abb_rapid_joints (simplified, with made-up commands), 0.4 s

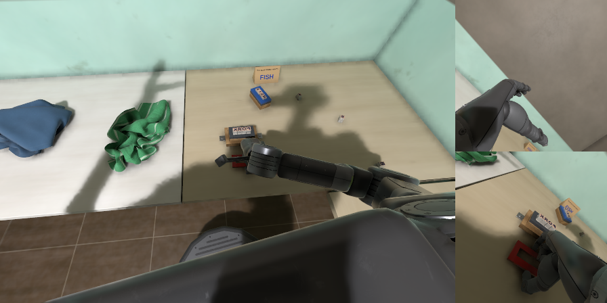R joints 24 42 -58 129 5 -92 74, 357 -160 802, 0 0 -100, 98 -19 0, 32, tips 15 15 112, 16 79 113, 6 44 73, -10 40 65, -21 39 59. L joints 14 47 30 135 77 -52 89, 397 269 1281, 40 -91 8, -91 -40 -11, 96, tips 15 12 123, 21 -106 124, 4 -106 125, -13 -107 122, -28 -104 102. Torso joints 309. Base. Head -14 57. Camera 71 -16 1385, 50 -13 -86, -25 -97 1
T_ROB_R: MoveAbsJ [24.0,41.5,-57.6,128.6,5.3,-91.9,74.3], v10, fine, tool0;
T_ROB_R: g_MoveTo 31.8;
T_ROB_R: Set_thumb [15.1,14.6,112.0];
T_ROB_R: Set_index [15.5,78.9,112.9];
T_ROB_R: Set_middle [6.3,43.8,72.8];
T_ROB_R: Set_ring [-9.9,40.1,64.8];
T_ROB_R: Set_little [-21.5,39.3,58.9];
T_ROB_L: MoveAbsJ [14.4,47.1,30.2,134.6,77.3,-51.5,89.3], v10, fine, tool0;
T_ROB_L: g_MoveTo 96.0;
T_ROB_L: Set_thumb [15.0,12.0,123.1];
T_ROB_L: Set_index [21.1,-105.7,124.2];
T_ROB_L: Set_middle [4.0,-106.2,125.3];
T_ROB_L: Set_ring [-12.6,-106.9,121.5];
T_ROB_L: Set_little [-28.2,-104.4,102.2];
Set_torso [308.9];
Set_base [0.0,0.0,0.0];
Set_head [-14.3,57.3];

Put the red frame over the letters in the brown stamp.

T_ROB_R: MoveAbsJ [25.6,41.5,-56.4,131.2,7.6,-95.3,73.5], v50, fine, tool0;
T_ROB_R: g_MoveTo 12.6;
T_ROB_R: Set_thumb [16.3,22.1,109.7];
T_ROB_R: Set_index [16.4,71.3,110.9];
T_ROB_R: Set_middle [6.3,43.8,68.8];
T_ROB_R: Set_ring [-9.9,40.0,60.7];
T_ROB_R: Set_little [-20.6,39.3,54.9];
T_ROB_L: MoveAbsJ [14.3,47.0,30.2,134.6,77.3,-51.5,89.2], v10, fine, tool0;
Set_head [-14.5,57.3];
